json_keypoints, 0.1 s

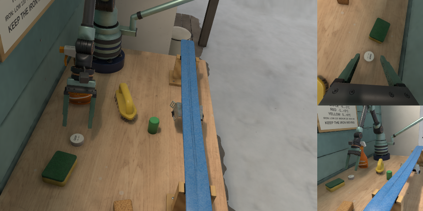R 469 1 74, 49 0 -87, 15 -98 9, 63. Camera 1119 184 735, -76 6 -64, -4 99 14
{"arm": {"points": [409.8, 0.7, 178.2, 462.7, 41.7, 70.3, 475.4, -40.0, 77.4]}}

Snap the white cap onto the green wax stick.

{"arm": {"points": [416.1, -4.8, 154.6, 471.1, 36.0, 47.7, 481.6, -46.0, 53.9]}}
